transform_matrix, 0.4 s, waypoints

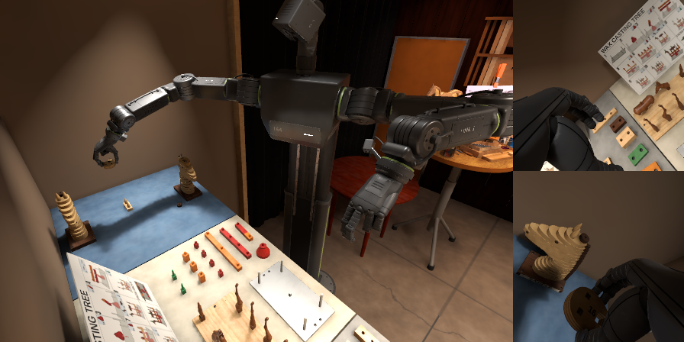R 434 -666 289, -7 -8 -99, 77 -64 0, 38, tips 13 13 105, 20 65 105, 5 63 105, -8 36 48, -19 35 44. L 503 300 420, 0 0 -100, -92 39 0, 53, tips 12 -7 105, 20 -72 105, 5 -72 105, -8 -33 55, -18 -33 50. Base. Camera 947 326 789, -74 -44 -51, -50 87 -2
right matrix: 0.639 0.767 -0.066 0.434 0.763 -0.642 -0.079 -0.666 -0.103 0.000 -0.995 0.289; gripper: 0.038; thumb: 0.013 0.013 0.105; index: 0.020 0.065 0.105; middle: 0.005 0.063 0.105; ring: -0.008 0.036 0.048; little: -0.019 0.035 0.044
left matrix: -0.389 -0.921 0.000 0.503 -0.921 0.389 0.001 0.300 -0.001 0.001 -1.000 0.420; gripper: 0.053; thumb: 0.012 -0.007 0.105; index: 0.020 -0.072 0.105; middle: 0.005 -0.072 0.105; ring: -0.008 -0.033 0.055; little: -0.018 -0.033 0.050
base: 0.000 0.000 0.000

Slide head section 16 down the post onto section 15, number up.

right matrix: 0.502 0.863 -0.052 0.305 0.859 -0.505 -0.082 -0.616 -0.097 -0.004 -0.995 0.288; gripper: 0.023; thumb: 0.014 0.022 0.104; index: 0.020 0.061 0.105; middle: 0.005 0.058 0.104; ring: -0.009 0.036 0.047; little: -0.018 0.035 0.044
left matrix: -0.389 -0.921 0.000 0.502 -0.921 0.389 0.004 0.299 -0.004 0.001 -1.000 0.421; thumb: 0.012 -0.006 0.105; ring: -0.008 -0.034 0.056; little: -0.018 -0.033 0.049
